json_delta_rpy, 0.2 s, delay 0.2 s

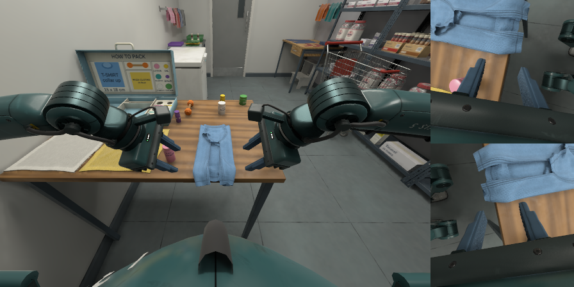R 371 -90 130, 30 42 -86, 94 0 33, 49. L 367 110 128, 31 -42 -85, -94 0 -34, 50. Base. Head 0 42. Camera 111 0 409, 74 0 -67, 0 -100 0

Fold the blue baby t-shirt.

{"base": {"forward": 1.9, "left": -0.1, "turn_left": 0.0}}
